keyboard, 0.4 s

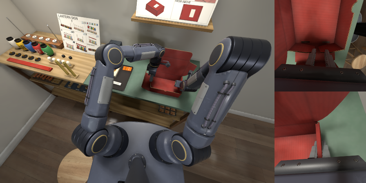R 340 647 439, 17 80 58, 96 0 -28, 9. L 109 599 463, -5 99 -15, -29 -16 -95, 26. Base. Head 5 60. Camera 673, 0 86 50, 100 0 0

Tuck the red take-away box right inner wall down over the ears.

R> d1 r18 w2 k1 q1 x5 L> d1 f1 w1
